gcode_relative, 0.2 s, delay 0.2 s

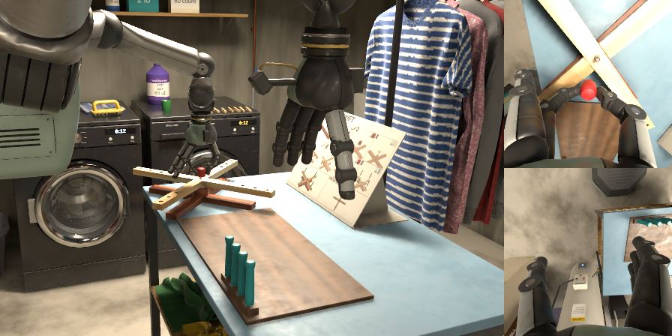R 415 -336 379, 0 0 -100, 0 100 0, 126, tips 0 -75 145, 23 74 147, 0 74 147, -23 74 147. L 514 537 111, 0 0 -100, 100 1 0, 18, tips 0 19 144, 23 -88 141, 0 -17 146, -23 -86 142. Base. Camera 82 -922 580, 36 89 -29, 93 -37 2

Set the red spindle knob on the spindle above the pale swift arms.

T1 G91 G1 X0.1 Y0.3 Z0.1
T2 G91 G1 X2.9 Y10.3 Z1.8 A0.0 B0.0 C0.0 S3.7
